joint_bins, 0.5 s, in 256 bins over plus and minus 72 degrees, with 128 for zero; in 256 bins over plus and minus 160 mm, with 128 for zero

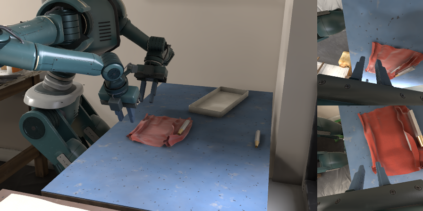R joints 93 105 -114 140 -84 57 -52, 249 -270 67, 9 49 -87, 98 -17 0, 28. L joints 50 22 -72 124 64 -77 -8, 275 -71 66, -9 -54 -84, 99 -15 -1, 26. Torso joints 317. Base. Camera 502 -1341 475, -13 94 -32, 99 15 1

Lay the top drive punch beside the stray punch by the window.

131 58 140 99 116 153 178 71 133 141 141 109 151 132 97 70 128 128 128 128
